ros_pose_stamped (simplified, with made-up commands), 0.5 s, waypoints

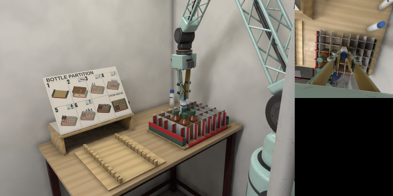R 686 -196 208, -1 0 -100, 0 -100 0, 28. Camera -199 757 620, 75 -58 -31, -62 -78 -4
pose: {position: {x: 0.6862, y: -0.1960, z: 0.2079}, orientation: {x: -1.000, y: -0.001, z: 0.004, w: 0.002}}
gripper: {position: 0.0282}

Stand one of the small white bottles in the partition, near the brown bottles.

pose: {position: {x: 0.6853, y: -0.1958, z: 0.1553}, orientation: {x: -1.000, y: -0.001, z: 0.001, w: 0.001}}
gripper: {position: 0.0198}
